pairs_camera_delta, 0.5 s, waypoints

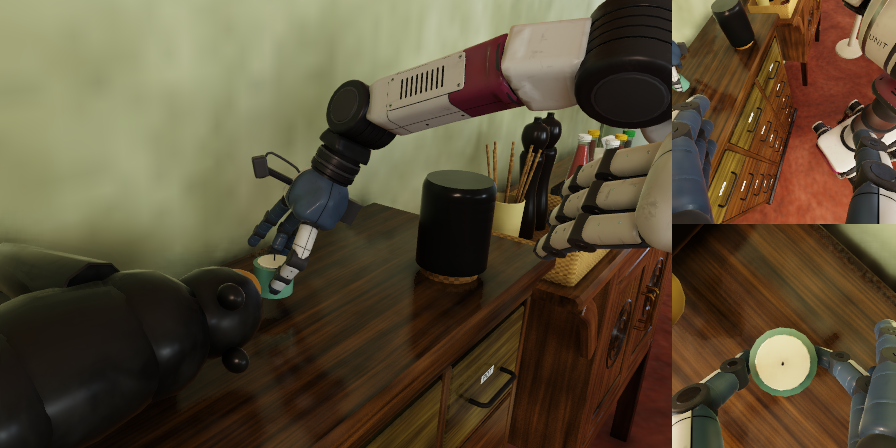R -80 61 862, -49 84 22, -20 -35 91, 46, tips 0 -33 145, 23 86 142, 0 31 146, -23 88 141. L 218 23 420, 14 33 93, 88 39 -27, 126, tips 0 76 145, 23 -74 147, 0 -74 147, -23 -74 147. Camera 420, 4 -94 -35

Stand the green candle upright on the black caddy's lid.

R: position x=+63 y=-95 z=-1 rotation rx=+0.0 ry=+0.3 rz=+0.2 grip=-15 thumb thumb_x=+0 thumb_y=+33 thumb_z=-12 index index_x=+0 index_y=-7 index_z=+3 middle middle_x=+0 middle_y=-50 middle_z=-27 ring ring_x=+0 ring_y=-3 ring_z=+2 | L: position x=+1 y=+0 z=+0
